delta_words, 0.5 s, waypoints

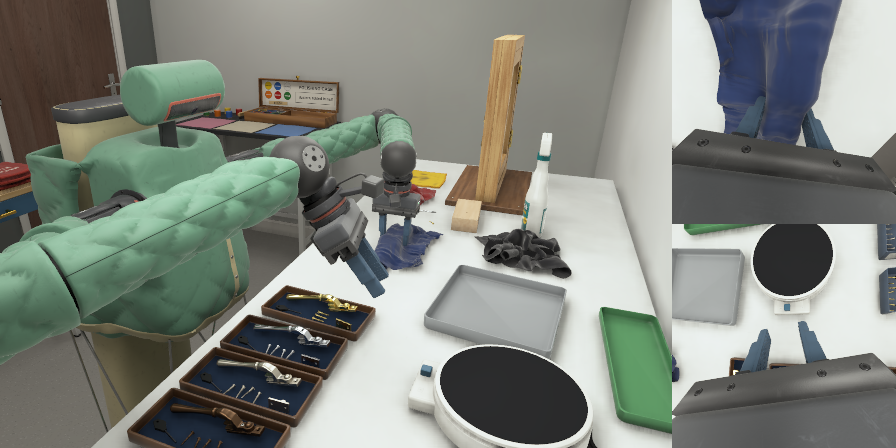R 64 372 668, 56 82 -11, -20 0 -98, 40. L 151 529 1168, 0 100 0, -92 0 39, 49. Base. Camera 558, 0 39 92, 100 0 0

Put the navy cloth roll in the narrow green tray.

R right 0 tipaway 0 L right 1 up 45 near 9 cw 1 close 9 B500500500
